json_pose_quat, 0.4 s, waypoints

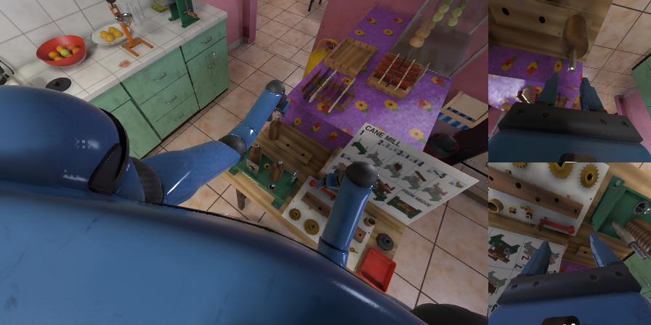R 447 -189 1012, 19 1 -98, -26 96 -4, 76. L 754 124 998, 42 -12 -90, 26 97 0, 42. Base. Camera 89 26 1697, 41 19 -89, 41 -91 0
{"right": {"position": [0.447, -0.189, 1.012], "rotation": [0.095, -0.133, 0.987, -0.007], "gripper": 0.076}, "left": {"position": [0.754, 0.124, 0.998], "rotation": [0.224, 0.128, 0.966, -0.032], "gripper": 0.042}, "base": [0.000, 0.000, 0.000]}

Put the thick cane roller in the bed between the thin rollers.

{"right": {"position": [0.446, -0.189, 1.013], "rotation": [0.096, -0.133, 0.986, -0.007]}, "left": {"position": [0.752, 0.124, 0.953], "rotation": [0.224, 0.128, 0.966, -0.028]}}
